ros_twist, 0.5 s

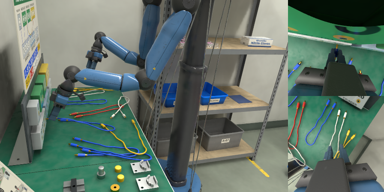R 421 -334 145, 34 30 -89, 67 -74 0, 24. L 622 120 72, 42 0 -91, 0 -100 0, 12. Base. Camera 528 1146 613, -29 -87 -39, -96 28 7

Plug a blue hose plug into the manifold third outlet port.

right_twist: {linear: {x: 0.000, y: 0.000, z: 0.000}, angular: {x: 0.00, y: 0.00, z: 0.00}}
right_gripper: {position: 0.024}
left_twist: {linear: {x: 0.030, y: 0.000, z: 0.001}, angular: {x: -0.01, y: 0.00, z: 0.02}}
left_gripper: {position: 0.000}
cmd_vel: {linear: {x: 0.000, y: 0.000}, angular: {z: 0.000}}
